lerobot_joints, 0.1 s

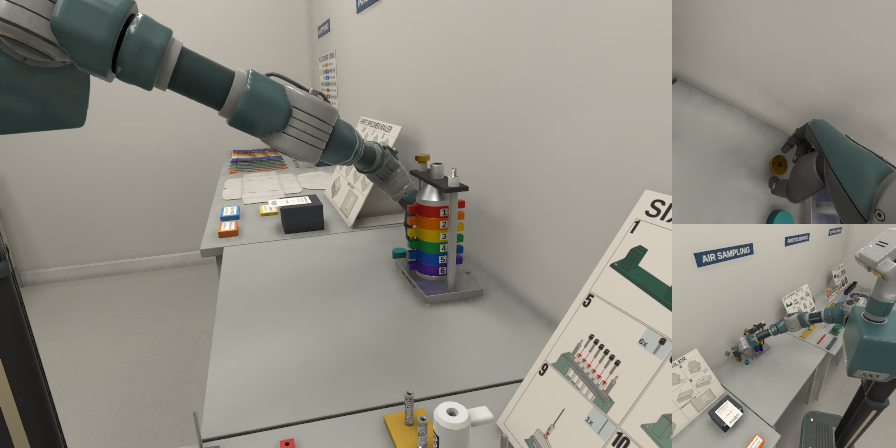R joints 60 19 -79 47 29 -60 82, 714 -188 20, 0 0 -100, 80 -60 0, 25, tips 15 20 125, 15 75 126, 6 44 74, -10 40 65, -21 39 59. Torso joints 750. Base. Camera -11 -833 388, 56 77 -31, 80 -60 -5
{"j1.pos": 59.8, "j2.pos": 19.5, "j3.pos": -79.1, "j4.pos": 46.5, "j5.pos": 29.5, "j6.pos": -59.7, "j7.pos": 81.7, "grip.pos": 26, "thumb_x.pos": 15.1, "thumb_y.pos": 19.8, "thumb_z.pos": 124.5, "index_x.pos": 14.9, "index_y.pos": 75.1, "index_z.pos": 125.5, "middle_x.pos": 6.0, "middle_y.pos": 43.8, "middle_z.pos": 73.8, "ring_x.pos": -10.1, "ring_y.pos": 40.2, "ring_z.pos": 65.5, "little_x.pos": -21.3, "little_y.pos": 39.4, "little_z.pos": 59.2, "t1.pos": 750.5, "forward.pos": 0.0, "left.pos": 0.0, "turn_left.pos": 0.0}

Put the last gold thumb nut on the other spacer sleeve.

{"j1.pos": 59.3, "j2.pos": 18.5, "j3.pos": -79.1, "j4.pos": 44.5, "j5.pos": 29.0, "j6.pos": -58.3, "j7.pos": 81.7, "grip.pos": 27, "thumb_x.pos": 15.0, "thumb_y.pos": 18.3, "thumb_z.pos": 124.5, "index_x.pos": 14.9, "index_y.pos": 74.9, "index_z.pos": 125.5, "middle_x.pos": 5.9, "middle_y.pos": 43.9, "middle_z.pos": 73.9, "ring_x.pos": -10.1, "ring_y.pos": 40.2, "ring_z.pos": 66.6, "little_x.pos": -20.3, "little_y.pos": 39.3, "little_z.pos": 59.2, "t1.pos": 750.5, "forward.pos": 0.0, "left.pos": 0.0, "turn_left.pos": 0.0}
